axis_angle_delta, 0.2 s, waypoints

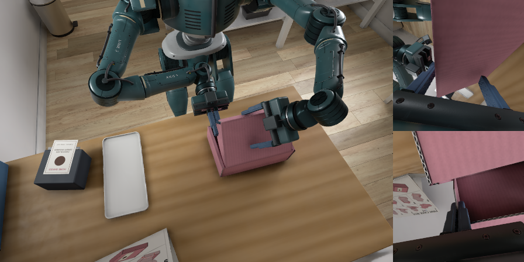R 491 -96 131, 99 -6 -15, 6 100 1, 2. L 531 -15 167, -38 -49 -79, 91 -3 -42, 87. Base. Camera 796 -254 724, -48 14 -87, 29 96 -1

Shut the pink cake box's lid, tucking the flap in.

right position: 0.0 0.0 -0.1; rotation: 0.17 0.99 0.00 1.1; gripper: 1.6
left position: 0.3 0.1 -0.6; rotation: 0.35 -0.90 0.26 1.4; gripper: 8.5
base: 0.0 0.0 0.0
